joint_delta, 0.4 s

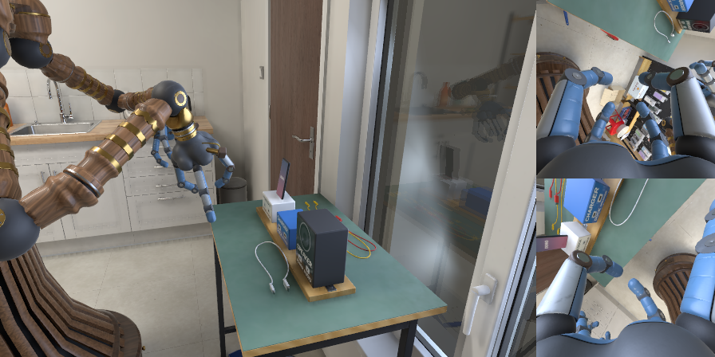R joints 85 45 -85 132 52 -98 -132, 569 -324 1027, 35 18 -92, -91 28 -29, 21, tips 0 -20 163, 146 0 157, 0 20 162, -146 0 157. L joints 60 62 -99 129 75 -61 -141, 512 4 1034, 5 -65 -75, 88 -33 34, 70, tips 0 45 179, 44 0 179, 0 -45 179, -44 0 179. Torso joints 431. Base. Camera 391 -1208 1369, 35 88 -33, 93 -37 0

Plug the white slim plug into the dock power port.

R508517305542362478489501t500500499i500500500m500500500r501500500 L500500500500500500500501t500500500i500500500m500500500r500500500
